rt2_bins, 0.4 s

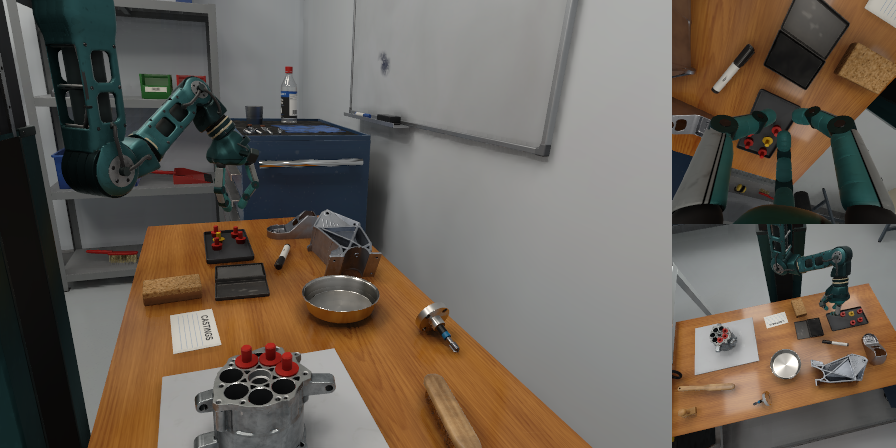R 271 205 158, 1 -1 -100, -100 -8 0, 23, tips 0 -20 152, 17 10 152, -18 10 152. Base. Camera 332 -762 427, 18 93 -31, 98 -17 3

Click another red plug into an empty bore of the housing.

0 97 192 96 127 127 176 215 128 128 128 128 128 128 128 128 128 128 128 128
